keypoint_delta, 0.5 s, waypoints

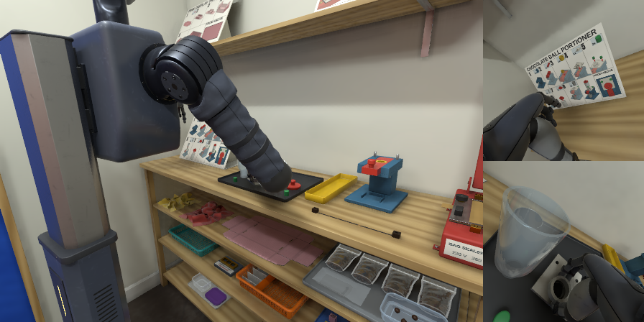R 54 322 967, 0 100 0, 88 0 48, 40, tips 15 19 124, 24 74 125, 6 73 125, -10 40 62, -21 39 56. L -303 100 1163, 0 100 1, -31 1 -95, 72, tips 15 12 123, 15 -105 123, 6 -44 74, -10 -40 66, -21 -39 60. Base. Camera 348, -1 25 97, 100 4 0

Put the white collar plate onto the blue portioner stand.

R509462495515501508489501493t503529492i498485497m500487496r500500495l500501496 L500500500502500504499500496t500501499i500500500m500500499r500500500l500500500
